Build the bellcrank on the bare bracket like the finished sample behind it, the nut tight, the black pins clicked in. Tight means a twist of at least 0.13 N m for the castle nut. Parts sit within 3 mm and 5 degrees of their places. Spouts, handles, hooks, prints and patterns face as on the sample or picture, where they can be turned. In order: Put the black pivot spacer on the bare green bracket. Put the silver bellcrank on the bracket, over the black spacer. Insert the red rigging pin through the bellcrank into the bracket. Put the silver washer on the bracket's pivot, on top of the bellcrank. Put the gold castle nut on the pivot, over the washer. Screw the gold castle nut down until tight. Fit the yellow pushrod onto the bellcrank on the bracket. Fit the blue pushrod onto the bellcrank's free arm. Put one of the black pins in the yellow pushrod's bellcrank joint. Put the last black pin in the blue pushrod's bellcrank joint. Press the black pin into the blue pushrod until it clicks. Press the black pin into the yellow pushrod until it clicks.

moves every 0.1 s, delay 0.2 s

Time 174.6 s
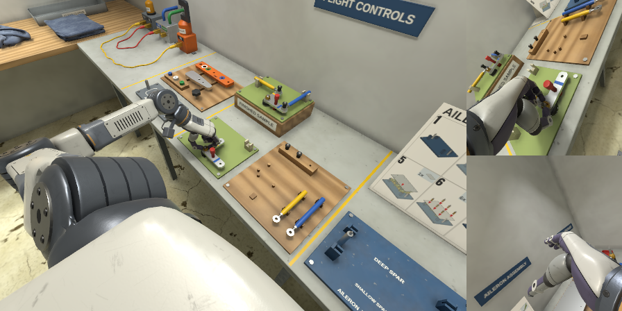C550 R650519220559526577580464451096t515488623i521606624m504606625r487607622l472604602e608591159 L476645380501600500401501490006t518468608i518440610m506455570r490458562l479459556e401589318 E549550

hold
Lt497490496i503510495
hold
hold
Lt499500499i502500499
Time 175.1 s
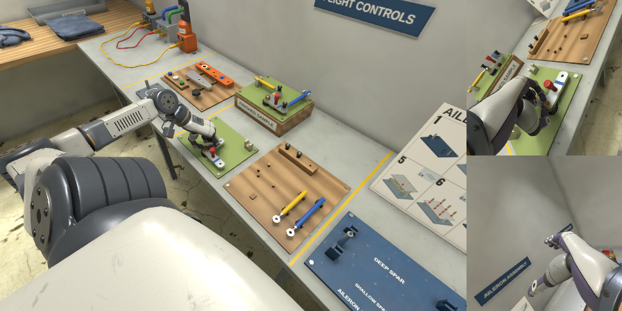C550 R650519220559526577580464451096t515488623i521606624m504606625r487607622l472604602e608591159 L476645380501600500401501490005t514468607i521440609m506455570r490458562l479459556e401589318 E549550

Lt498502499i503497499
Li502496500
Lt501502500i499496500
Lt505502500i495497500
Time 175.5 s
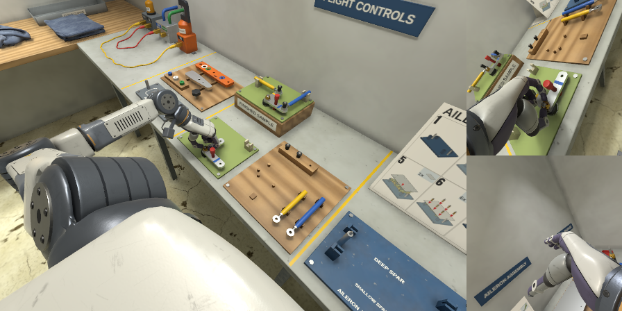C550 R650519220559526577580464451096t515488623i521606624m504606625r487607622l472604602e608591159 L476645380501600500401501490005t512468607i524441608m506455570r490458562l479459556e401589318 E549550

Lt508502501i493498500
Lt507500500i495500500
Lt504498499i498503499
Lt501494498i500508498
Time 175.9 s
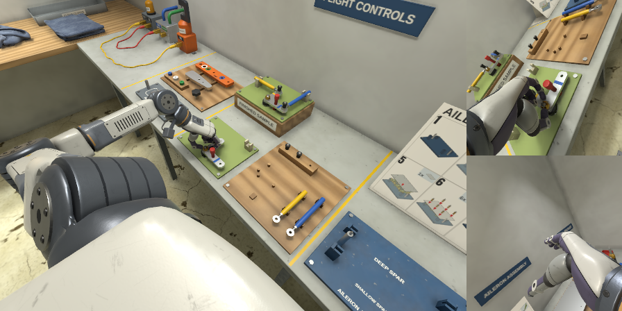C550 R650519220559526577580464451096t515488623i521606624m504606625r487607622l472604602e608591159 L476645380501600500401501490010t515470606i520436608m506455570r490458562l479459556e401589318 E549550

Lt500491498i501510497
Lt498491498i501509497
hold
hold
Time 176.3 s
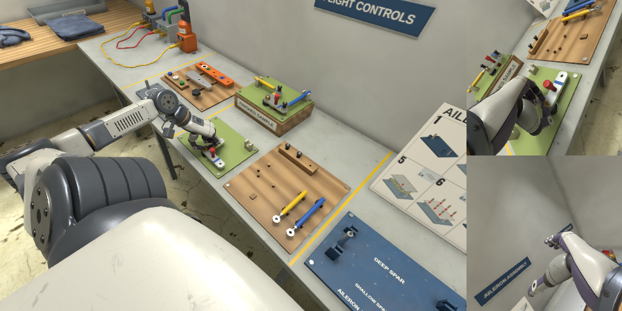C550 R650519220559526577580464451096t515488623i521606624m504606625r487607622l472604602e608591159 L476645380501600500401501490007t519469606i518439608m506455570r490458562l479459556e401589318 E549550

hold
Li502509496
Lt498492496
hold
Lt498491496
hold
Lt500492497i502508496
Lt500496498i502503498
Lt499501499i501498499
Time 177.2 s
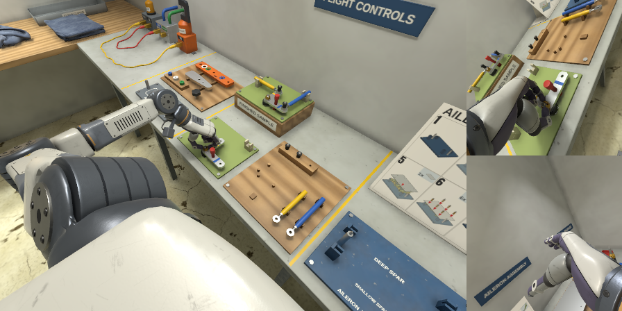C550 R650519220559526577580464451096t515488623i521606624m504606625r487607622l472604602e608591159 L476645380501600500401501490006t517468607i518440609m506455570r490458562l479459556e401588318 E549550

Lt499502499i501496499
Li500496500
Lt501501500i499498500
Li498499500
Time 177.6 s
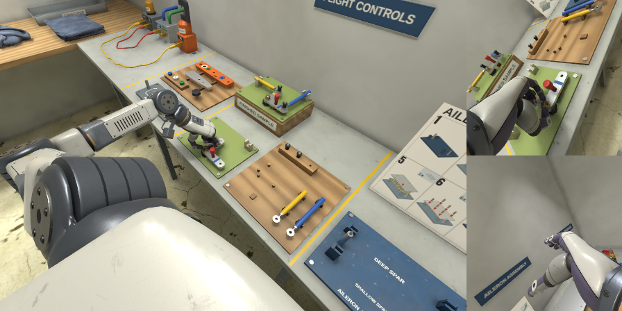C550 R650519220559526577580464451096t515488623i521606624m504606625r487607622l472604602e608591159 L476645380501600500401501490008t516470606i520437608m506455570r490458562l479459556e401589318 E549550

Lt502500500
Lt500501500i500499500m500500501
Lt500501500i499499500m500501504r500502503l500500502
Lm500501504
L500500500500499500500t500502500i498498499r500502504
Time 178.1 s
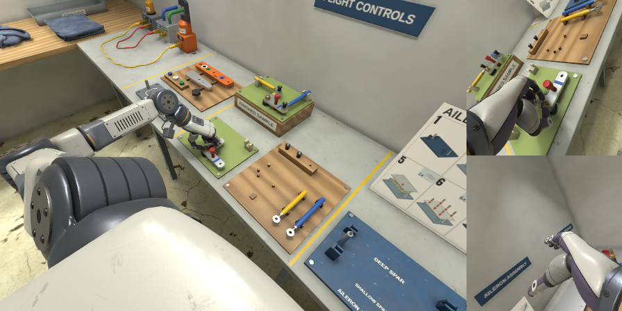C550 R650519220559526577580464451096t515488623i521606624m504606625r487607622l472604602e608591159 L476645380501600500401501490010t517470606i519435608m506455570r490458562l479459556e401589318 E549550

L500500500500494500500t500502500r500500502l500501501
L499501500500487500500m500500501r500500501
L499501500500483500500i500499500l500501501
L500500499500482500500
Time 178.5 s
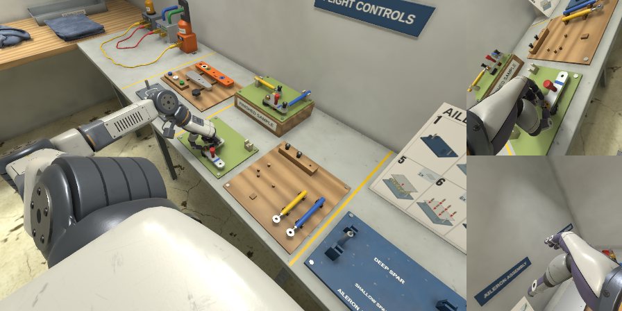C550 R650519220559526577580464451096t515488623i521606624m504606625r487607622l472604602e608591159 L476645380501600500401500487013t517472606i517434608m506456574r490460566l479460558e401589317 E549550

L500500499500482500500
L500501500500482500500l501500501
L500501501500482500500
L500501500500483500500
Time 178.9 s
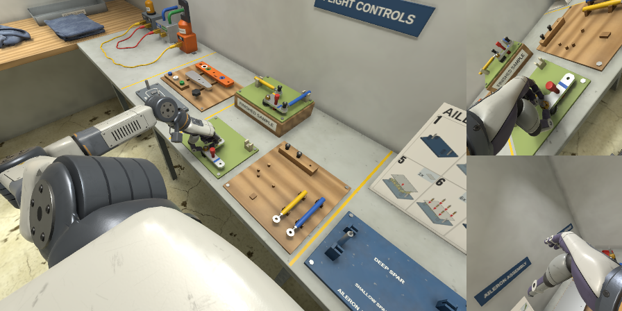C550 R650519220559526577580464451096t515488623i521606624m504606625r487607622l472604602e608591159 L476645380500600500407500463014t517473606i517433607m506456574r490460566l478461559e399590313 E549550

L500501499500483500500
L499501499500482500500
L500500500500482501500
L500500500500483501500
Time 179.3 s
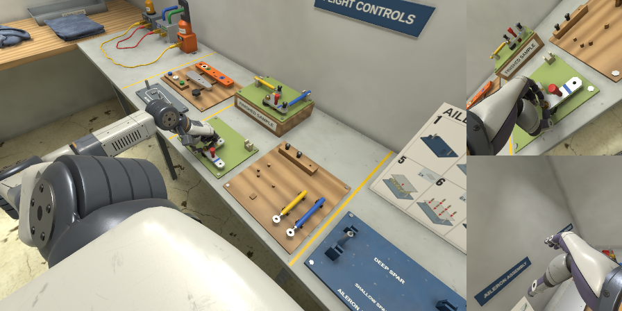C550 R650519220559526577580464451096t515488623i521606624m504606625r487607622l472604602e608591159 L476646380501600500417500444014t517473606i517433607m506456574r490460566l479461560e398593308 E549550

L500500500500489500500
L500501500500495500500
hold
hold
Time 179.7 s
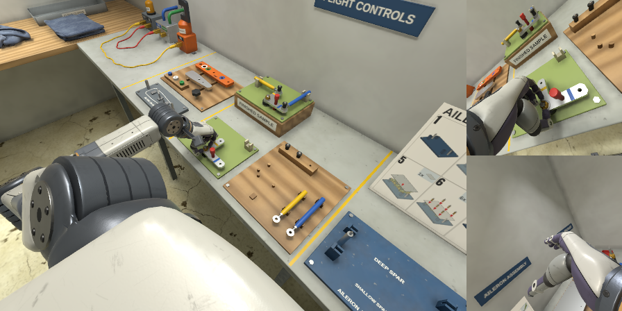C550 R650519220559526577580464451096t515488623i521606624m504606625r487607622l472604602e608591159 L476646380500600500434500425014t517473606i517433607m506456574r490460566l479461560e400597305 E549550

hold
Lt500495500i500505500
hold
hold
Li500505500
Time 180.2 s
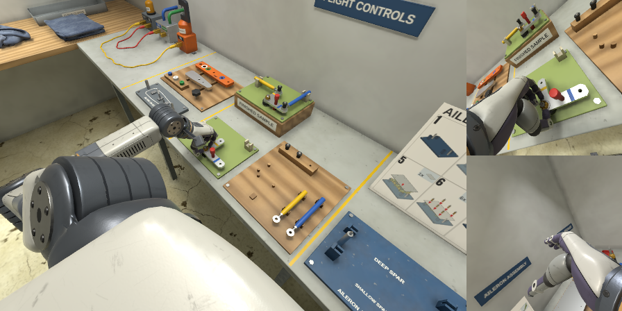C550 R650519220559526577580464451096t515488623i521606624m504606625r487607622l472604602e608591159 L476646380500600500434500425013t517472606i517433608m506456574r490460566l479461560e400598305 E549550

Lt500503500i500505500
hold
Lt501497498i501504498
Lt502482491i503515490m500500497r500500498l500500498
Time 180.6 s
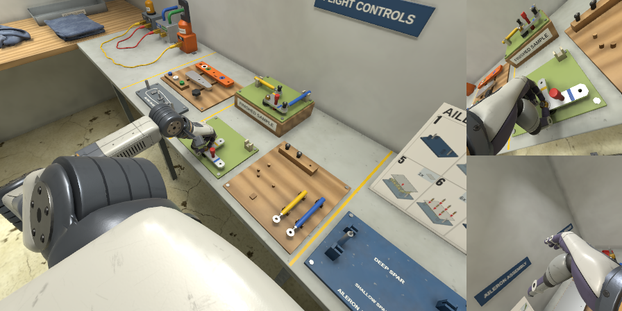C550 R650519220559526577580464451096t515488623i521606624m504606625r487607622l472604602e608591159 L476646380500600500434500425007t517469607i518439608m507456574r490460566l479461560e400598305 E549550

Lt504472483i506523481r500500497
Lt504470480i506527477m500500497l500500497
Lt504470479i505529476m500500497r500500497
Lt504469479m500500497r500500497l501500498
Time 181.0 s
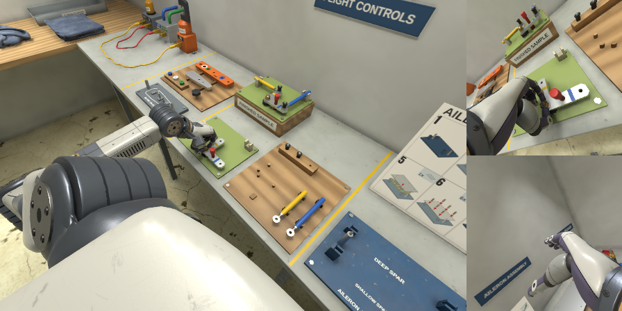C550 R650519220559526577580464451096t515488623i521606624m504606625r487607622l472604602e608591159 L476646380500600500434500425005t518468606i520440608m507456572r490460564l479461558e400598305 E549550

Lt505470478i507529475m500500497r500500497l501499498
Lm500500497r500500497l501499498
hold
Li507530474m500500497r500499497l500500498
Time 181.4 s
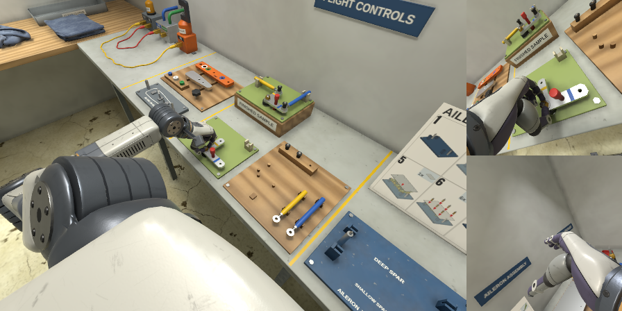C550 R650519220559526577580464451096t515488623i521606624m504606625r487607622l472604602e608591159 L476646380500600500434500425004t517467607i518439609m507456568r490460561l479460555e400598305 E549550

L500501501500505500500
L500501501500511500500m500500497l500500498e495488507
L501501501500514500500
L501501501500515500500m500499498r499499499l500499499
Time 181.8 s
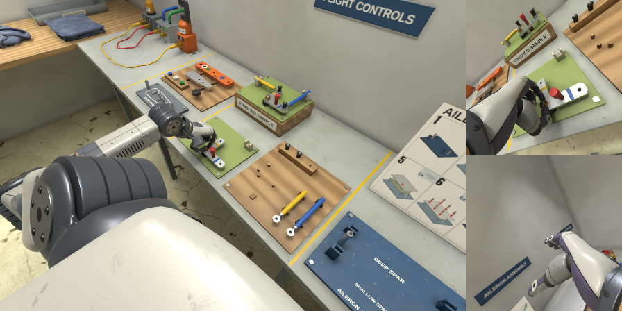C550 R650519220559526577580464451096t515488623i521606624m504606625r487607622l472604602e608591159 L476646380500600500431500428004t518466607i518439609m507456565r491459558l479460553e400597305 E549550

L501501501500515500500
L501501501500515500500
L501501501500515500500r500499499l500499499
L501501500500516500500
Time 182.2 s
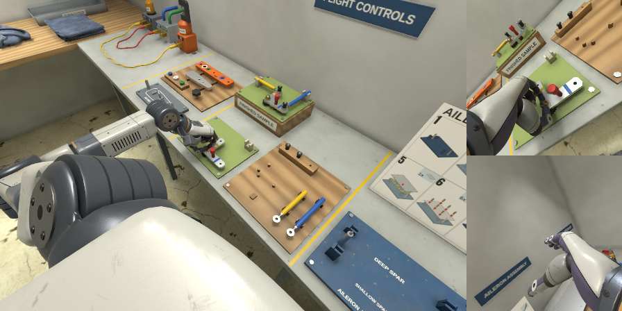C550 R650519220559526577580464451096t515488623i521606624m504606625r487607622l472604602e608591159 L476646380500600500418500443004t519466606i518439609m507455563r490458557l478459552e398592309 E549550

L501501500500516500500
L502501500500515500500
L502501500500515500500
L502501500500515500500
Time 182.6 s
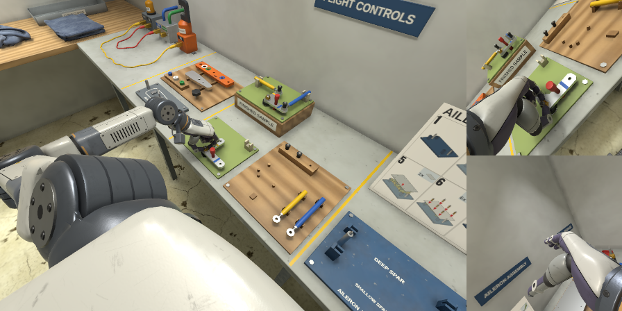C550 R650519220559526577580464451096t515488623i521606624m504606625r487607622l472604602e608591159 L476646380500600500408500462004t519466606i518439609m507455563r490458556l478458551e398589313 E549550

L502501500500513500500
L501501500500509500500e502496507
L501501500500506500500
L502501499500505500500
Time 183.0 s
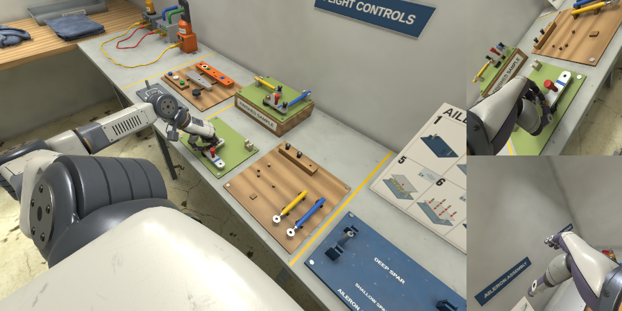C550 R650519220559526577580464451096t515488623i521606624m504606625r487607622l472604602e608591159 L476646380500600500402500479004t521466607i518439609m507455563r490458556l478458551e400588316 E549550

L502501499500506500500
L502501499500506500500
L502501499500506500500t500471478i508530473r500499500
L501501499499506500500
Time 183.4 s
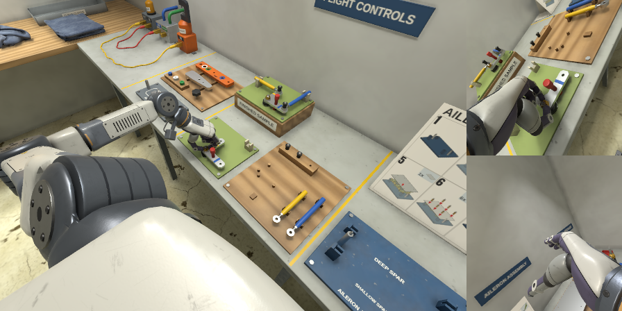C550 R650519220559526577580464451096t515488623i521606624m504606625r487607622l472604602e608591159 L476646380500600500401500485004t521466607i518439609m507455563r490458556l478458551e400587318 E549550

L501501499499506500500
L502501499500506500500
L502501499500506500500
L501501499500505500500
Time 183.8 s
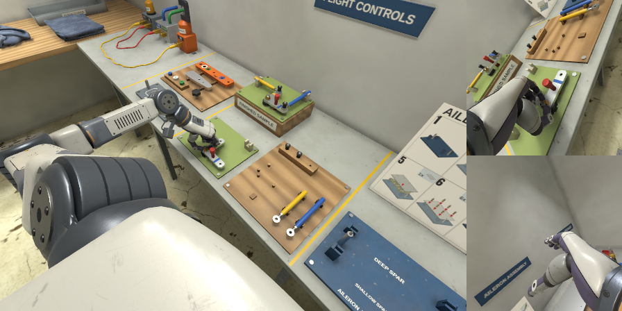C550 R650519220559526577580464451096t515488623i521606624m504606625r487607622l472604602e608591159 L476646380500600500400500492004t521466606i518439609m507455563r490457556l478458551e401586319 E549550

L501501499500505500500
L502501499500506500500
L502501499499506500500
L501501499499506500500
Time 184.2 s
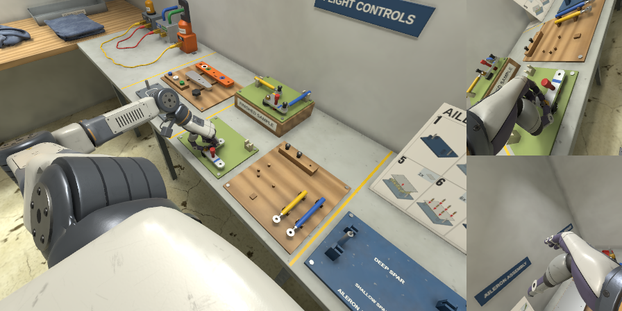C550 R650519220559526577580464451096t515488623i521606624m504606625r487607622l472604602e608591159 L476646380500600501400500499004t522466606i518439609m507455563r490457556l478458551e401586320 E549550

L501501499500506500500
L501501499500506500500
L501501499500506500500
L501501499500506500500t498471478i508531472
